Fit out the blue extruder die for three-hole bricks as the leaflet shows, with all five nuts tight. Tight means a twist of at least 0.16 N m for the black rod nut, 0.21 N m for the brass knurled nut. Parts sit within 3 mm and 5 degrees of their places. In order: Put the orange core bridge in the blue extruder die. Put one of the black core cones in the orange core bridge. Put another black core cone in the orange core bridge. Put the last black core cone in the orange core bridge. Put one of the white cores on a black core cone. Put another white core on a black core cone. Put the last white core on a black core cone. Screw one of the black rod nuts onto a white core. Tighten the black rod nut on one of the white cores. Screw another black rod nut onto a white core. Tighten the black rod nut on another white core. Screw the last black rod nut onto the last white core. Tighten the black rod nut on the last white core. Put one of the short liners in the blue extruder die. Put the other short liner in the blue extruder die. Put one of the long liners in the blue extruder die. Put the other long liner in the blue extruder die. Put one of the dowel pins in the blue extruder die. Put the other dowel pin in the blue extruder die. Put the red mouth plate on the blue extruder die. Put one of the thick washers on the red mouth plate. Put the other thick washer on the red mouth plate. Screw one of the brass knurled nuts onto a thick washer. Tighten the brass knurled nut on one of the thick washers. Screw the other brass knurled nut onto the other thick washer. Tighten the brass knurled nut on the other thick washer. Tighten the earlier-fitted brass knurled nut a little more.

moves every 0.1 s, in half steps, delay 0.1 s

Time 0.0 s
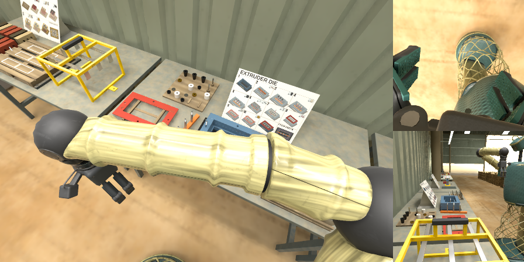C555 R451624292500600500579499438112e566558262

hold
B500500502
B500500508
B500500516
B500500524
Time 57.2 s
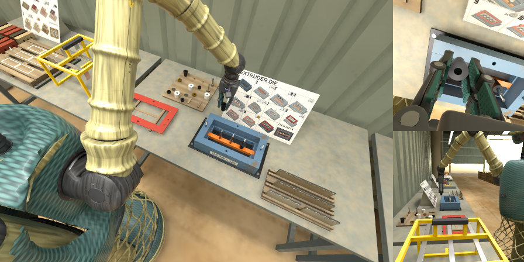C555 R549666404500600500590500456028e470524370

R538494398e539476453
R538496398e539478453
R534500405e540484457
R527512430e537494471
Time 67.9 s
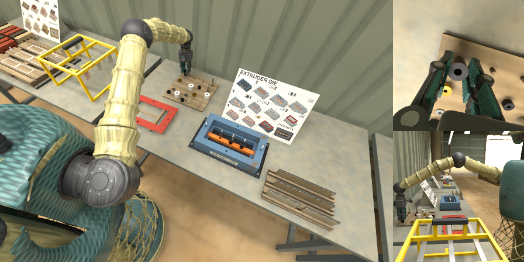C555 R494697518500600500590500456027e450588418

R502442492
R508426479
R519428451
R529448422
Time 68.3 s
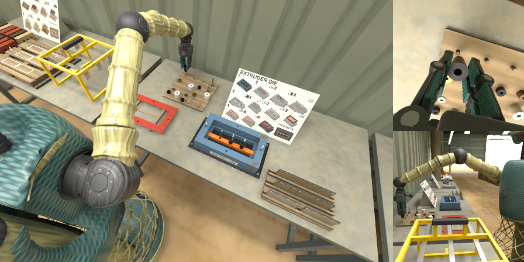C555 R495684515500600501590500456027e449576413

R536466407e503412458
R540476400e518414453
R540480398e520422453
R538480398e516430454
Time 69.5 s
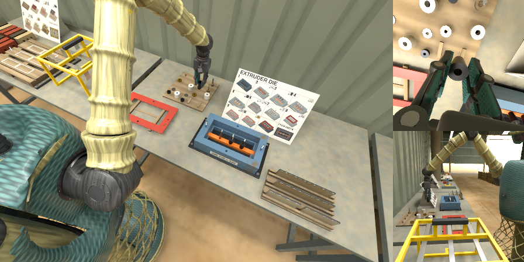C555 R519671452500600501590500456027e459532382

R538482398
R540484398e519464451
R540486398e513470458
R538488400e515472458
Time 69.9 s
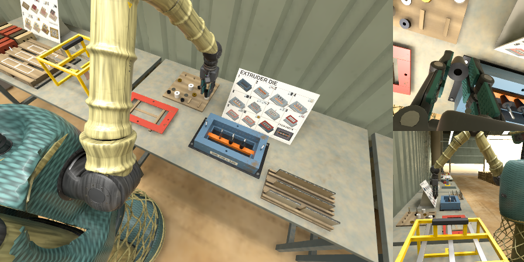C555 R528667429500600501590500456027e464524371

R538490400
R542492397
R542494397
R540496398
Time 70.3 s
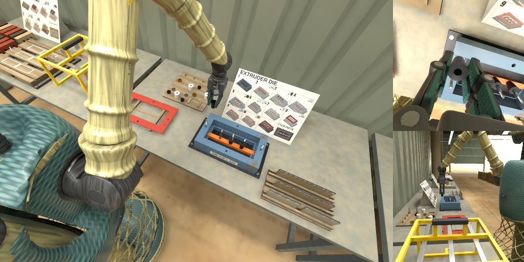C555 R535666410500600501590500456027e469519362

R537496402
R533500411
R525512432
R517524457e525506497
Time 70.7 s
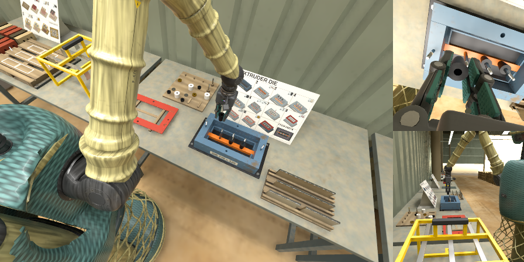C555 R544666387500600501590501456027e480514349

R510524480
R503518495
hold
R498500500
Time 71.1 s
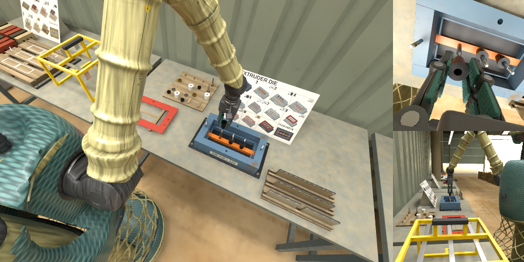C555 R546671383500600500590500456027e483515351

hold
hold
R500506500
R500514500502500500500
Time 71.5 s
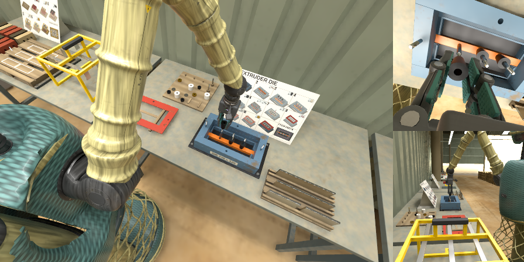C555 R545671383500600500590500456027e483515351

R500522500
R500524500
R498524500
R498524500
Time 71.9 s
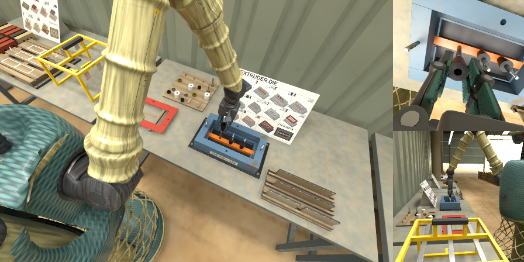C555 R546676383500600501590500456027e488518352

R500532500
R500540500
R500550500
R498552500
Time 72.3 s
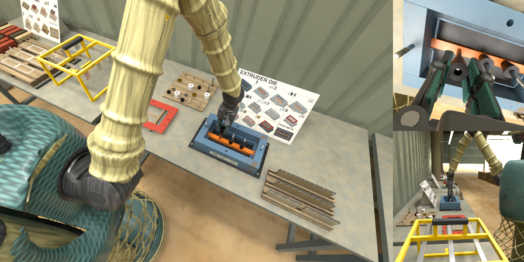C555 R546684383500600501590500456027e494522356

R498550500
R500546500
R500534500
R498520500
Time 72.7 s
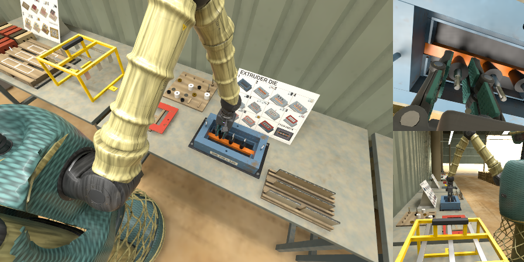C555 R546695383500600501590500456027e502528359

hold
R498502500
hold
hold
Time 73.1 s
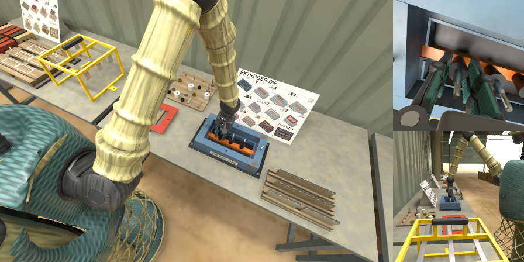C555 R545696383500600501590500456027e502528359

R500502500500500500516
hold
hold
hold
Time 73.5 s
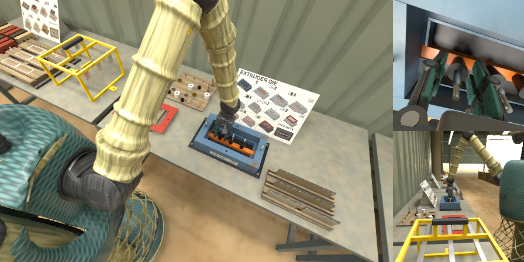C555 R546697383500600501590500456044e503529359

R498490500
R498476500
R498454500
R498428500e443460480
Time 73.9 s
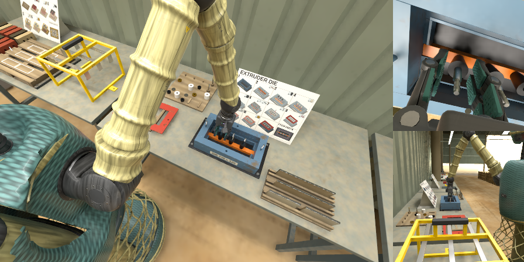C555 R546692383500600501590500456044e499525357

R497410503e427454476
R496402509498500500500e421456475
R494418527
R490446555
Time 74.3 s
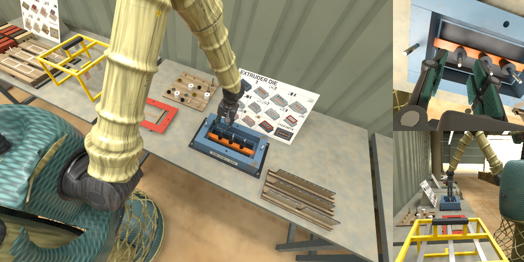C555 R545674385500600501590500456044e487518353

R487478581498500500503
R483500599
R480510604500500500504
R480514602e481534559
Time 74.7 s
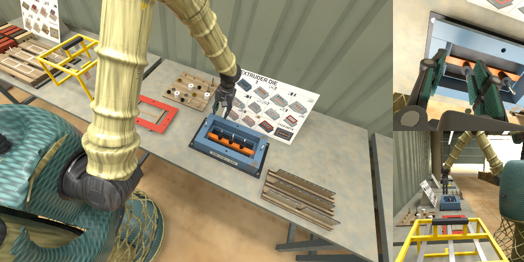C555 R542671406501600499590499456048e476521363

R481516600e483538562
R480520602e486540558
R480524602502500500503e490544557
R483526601e490548557
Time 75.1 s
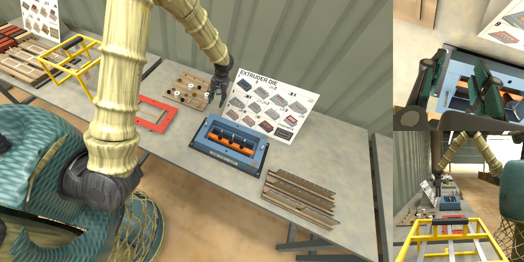C555 R538675427500600499590499456051e472529376

R483528601
R481532598
R482534596
R482534592
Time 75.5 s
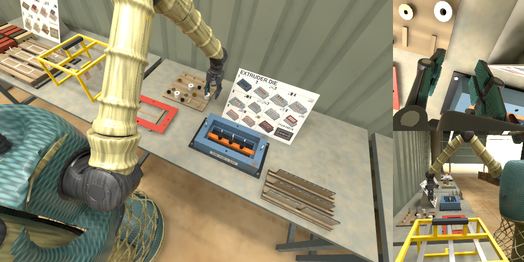C555 R534681449500600500590499456051e470541389

R485530581502500500503
R489522563
R493514543
R496508528e492520517
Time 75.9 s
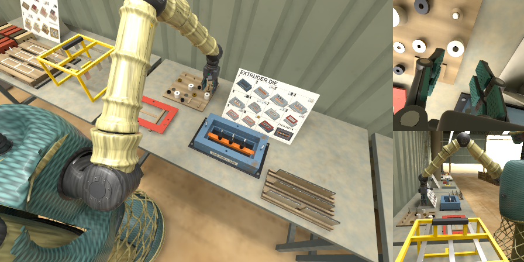C555 R531687463500600500590500456054e469550396

R499504516e494512511
Re499504504
hold
hold
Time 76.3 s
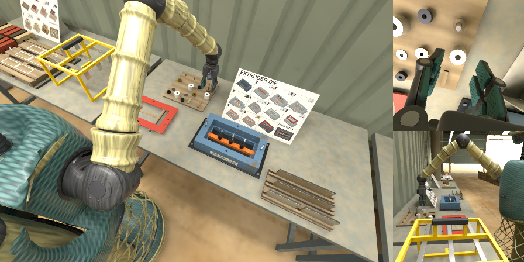C555 R531687465500600500590500456054e469551398

hold
R498512500
R496526499
R496546499
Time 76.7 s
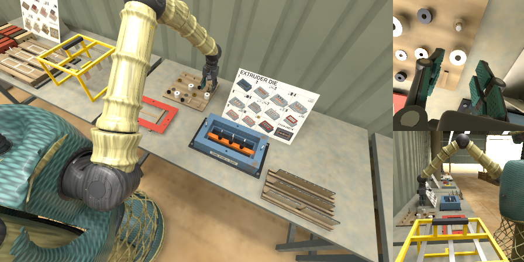C555 R531689465500600500590500456054e469552398

R496556499
R498554498
R500540500
R498526500
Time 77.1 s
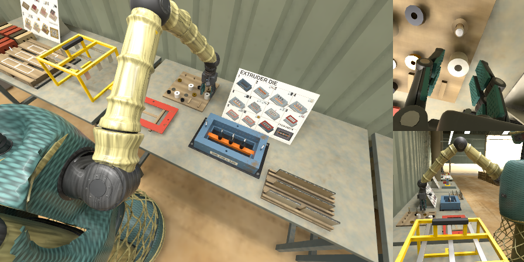C555 R531701465500600500590500456054e472558402

R498514500
hold
hold
R500498500500500500460
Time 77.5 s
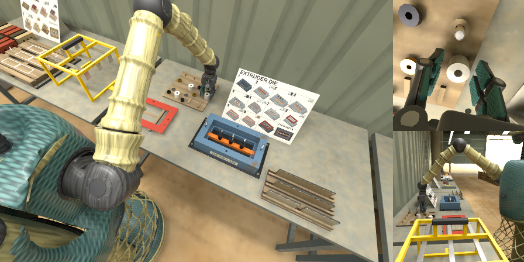C555 R530703465500600500590500456054e472559402

R500500500500500500460
R500500500500500500460
R498498500500500500462
hold
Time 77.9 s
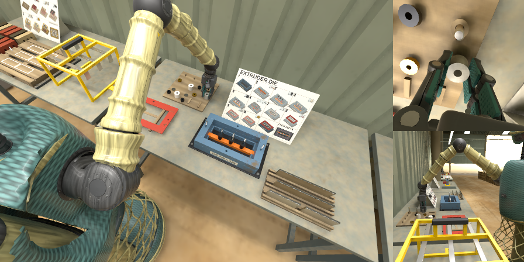C555 R530703465500600500590500456031e473559402

hold
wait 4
R500484500
R500466498
R501438488
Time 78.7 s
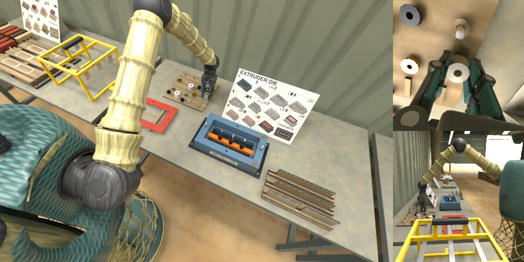C555 R530701465500600500590500456031e472557401

R502420472e478446467
R507414448e481434455
R510426424e491430445
R515438409498500500500
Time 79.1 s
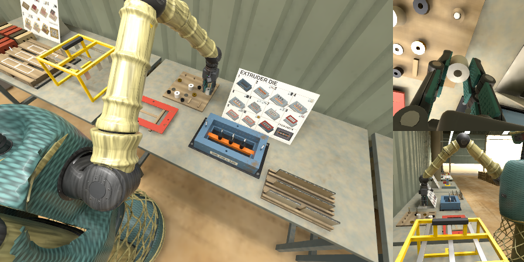C555 R531685457500600501590500456031e469544391

R515448401
R514456395
R514468395
R514494403
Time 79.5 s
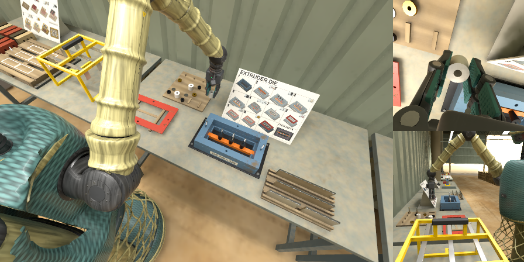C555 R535674435501600501590500456031e470530378

R517520412e529482471
R531528412e540490474
R546520410e552488466
R556502408e554484456
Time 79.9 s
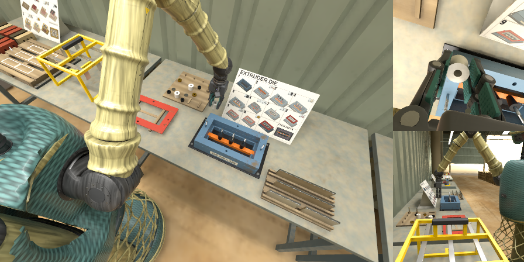C555 R540678416500600500590500456031e479526370

R563486407e549480451
R564478411e542480448
R563476413e540482447
R566474412e538482447
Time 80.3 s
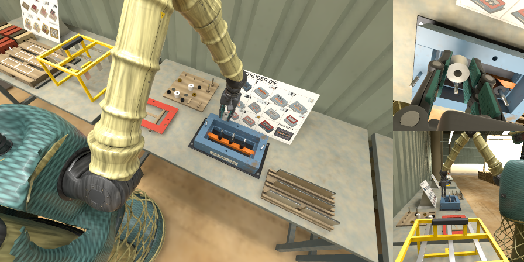C555 R553675396500600500590500456031e490522358

R566474412e535484448
R563476415e535488448
R559480423e532490454
R546496438e531500468
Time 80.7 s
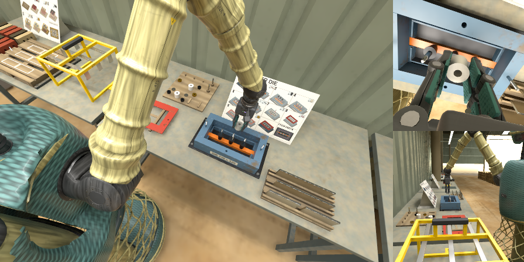C555 R567670378500600500590500456031e498519346

R532514456e532508484
R517520479e523510499
R505514495e513508505
R498506500e503504505
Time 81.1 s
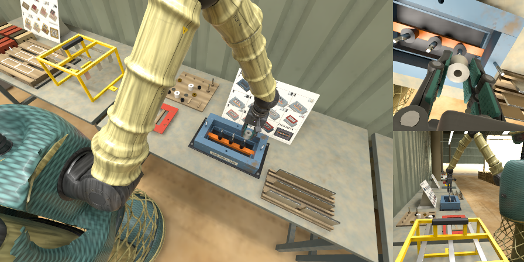C555 R573673370500600500590500456031e504520344

R498500500e502502502
hold
hold
R500506502
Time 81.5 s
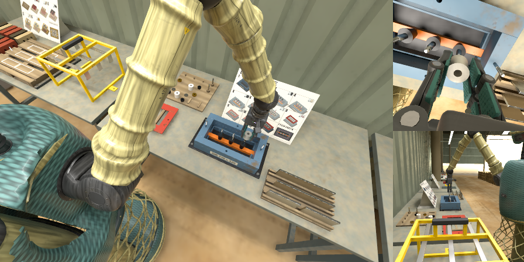C555 R573674370500600500590500456031e504520344

R498514502
R498518500
R500520500
R500522500
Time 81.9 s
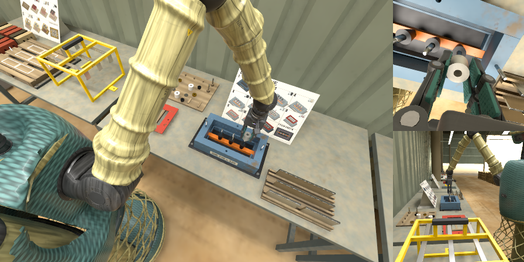C555 R573677370500600500590499456031e506522345

R498524500
R498526500
R500528500
R500534500
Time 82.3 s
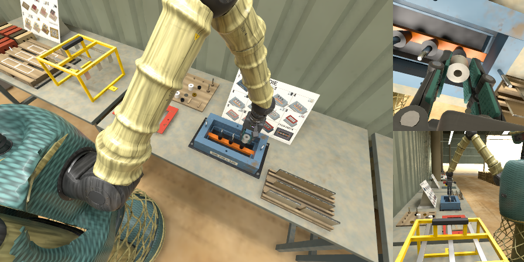C555 R573683370500600500590499456031e510525347

R500536500502500500500
R500526500
R500514500
hold
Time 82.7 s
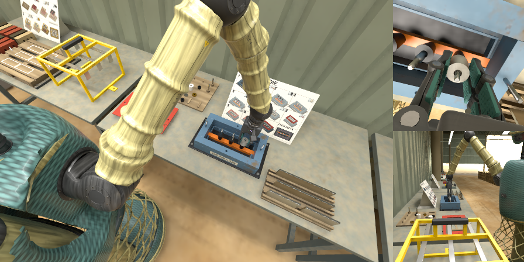C555 R574689370500600500590500456031e515528347

hold
R500502500500500500515
hold
hold
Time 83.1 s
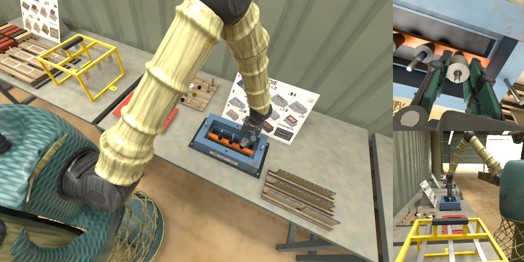C555 R573689370500600500590500456033e515528347

hold
R498490502
R498474500
R498450500
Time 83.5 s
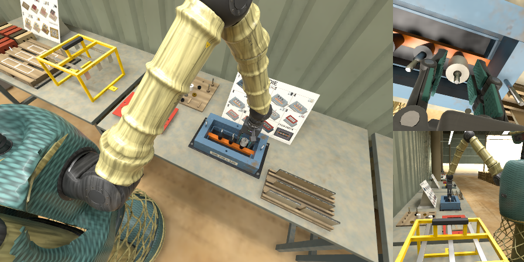C555 R574688370500600500590500456046e513527347

R496426501e447464491
R489416514e433462498
R476426536498502500500e430470510
R463452560498506500500e437484528
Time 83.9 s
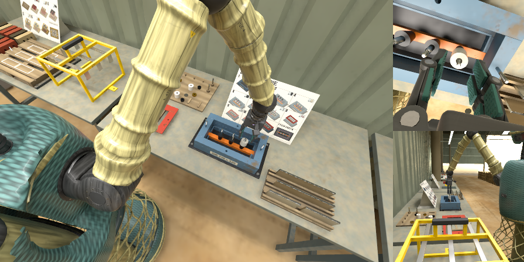C555 R572673372500600501590500456046e501520346

R452482580500508500500e445500548
R444502592500508502503
R441508594500508502500
R441510594500508500500
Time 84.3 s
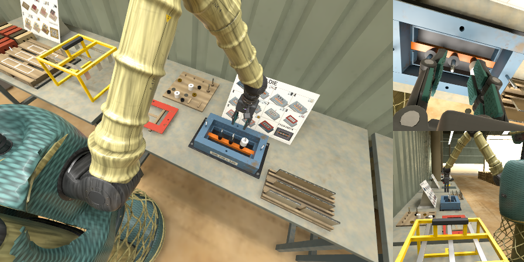C555 R562670389500600500587500451049e489521358

R441510594502508500500
R443510594502508500500
R443510594502508500500
R441512594500508500500
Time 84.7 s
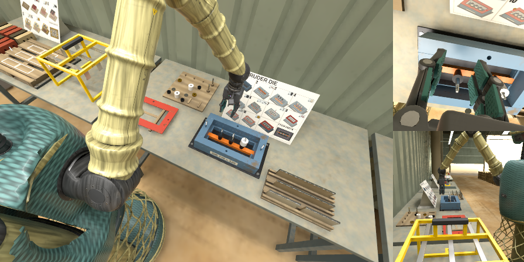C555 R549672409500600500584499446049e478526370

R441514594500508500500e448530554
R442518592502508500503e452534553
R444520592502508500500e454536552
R444522590502508500500e457538548
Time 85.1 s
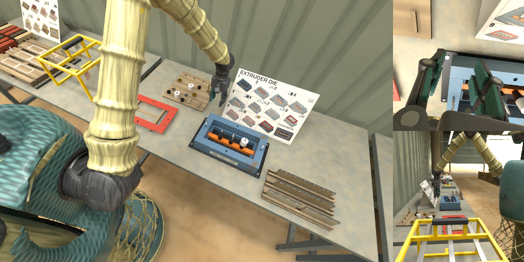C555 R537675430501600500580499441052e467533382

R444526590502508500500e459540549
R444528592502508500500
R446526591502508500500
R444526590502508500500
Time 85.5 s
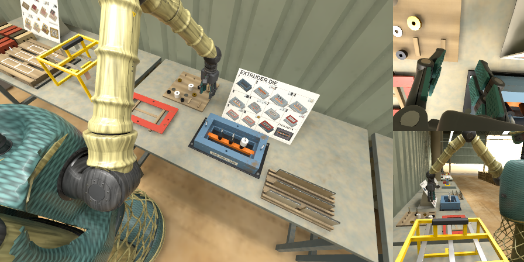C555 R525681450500600500577499436052e457543392

R444526588502508500500
R444528590500508500500
R446528589500508500500
R450526583502506500500
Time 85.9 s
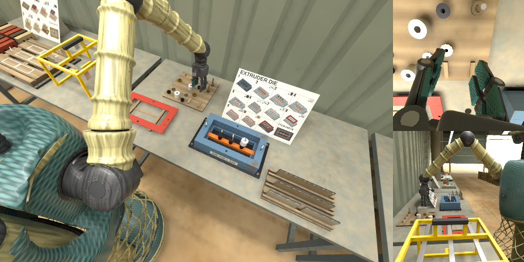C555 R515686466500600499573499432052e451551399

R457520569502506500500e498532520
R469514551502504500503e503522513
R480508535e500516510
R488506520502502500500e497510505
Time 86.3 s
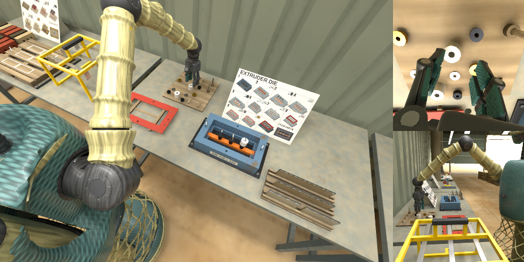C555 R505691483500600499570499429055e448561406

hold
hold
R500498498
hold
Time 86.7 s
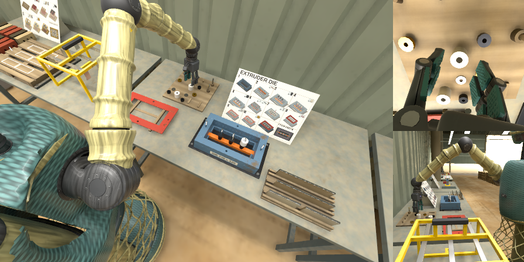C555 R504692484500600500569500428055e448561406

hold
hold
hold
hold
R500508500
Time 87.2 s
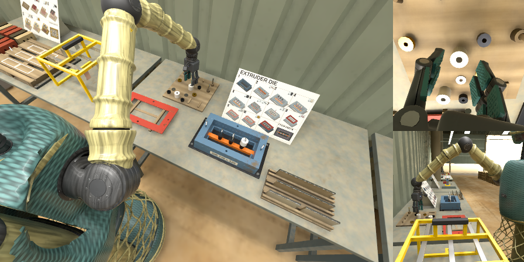C555 R504692484500600500569500428055e448561406

R500518500
R502532500
R502540500500500498500
R500540500
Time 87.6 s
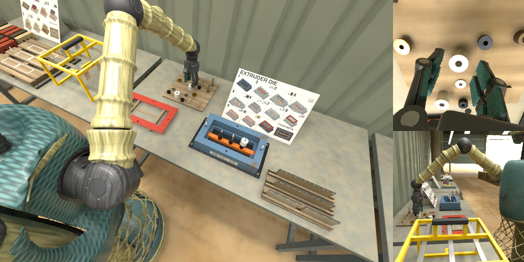C555 R504698484500600500569500428055e450564408

R498530500
R498518498
R500510498
R500504500
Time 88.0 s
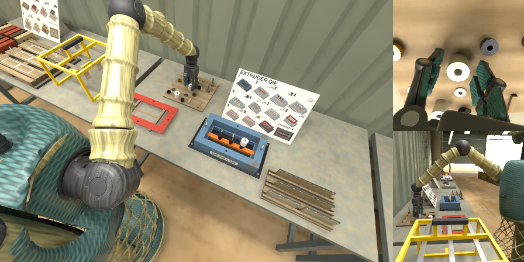C555 R504703484501600500569500428055e450567409

hold
R498498500500500500460
R500498500500500500460
R500500500500500500460
